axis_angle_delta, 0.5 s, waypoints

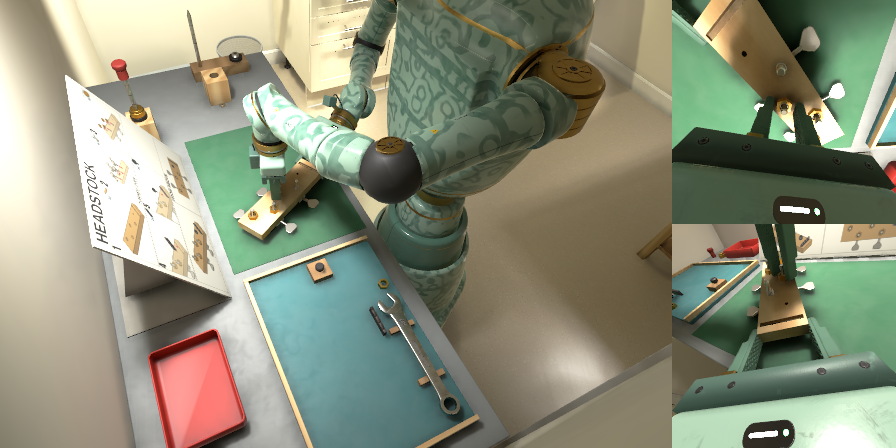R 354 -64 25, 79 50 -34, 53 -85 0, 63. L 464 -10 52, 0 0 -100, 31 95 0, 28. Base. Camera 642 603 751, -29 -54 -79, -90 42 5

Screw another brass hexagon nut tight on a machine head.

right position: 0.0 0.0 0.0; rotation: 0.10 -0.12 0.99 0.2; gripper: 5.3
left position: 0.0 0.0 0.0; rotation: 0.01 0.01 1.00 4.1; gripper: 0.0
base: 0.0 0.0 0.0
